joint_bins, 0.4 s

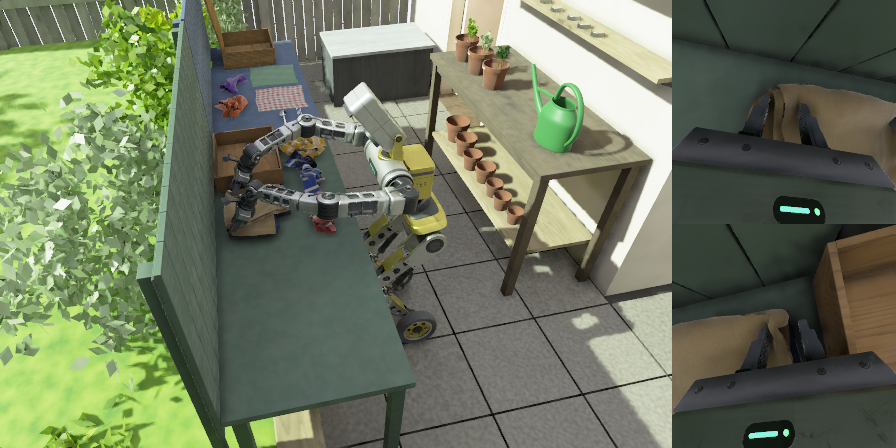R joints 100 23 -102 58 -99 64 -141, 686 -188 852, 52 -4 -85, -2 -100 4, 40. L joints 97 6 -97 41 90 -62 33, 695 49 855, 49 -16 -86, -11 -99 12, 40. Torso joints 236. Base. Camera 575 1535 2112, -14 -73 -66, -98 22 -3

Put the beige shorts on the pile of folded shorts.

134 128 130 127 131 134 125 93 133 128 132 127 129 121 126 92 128 128 128 128
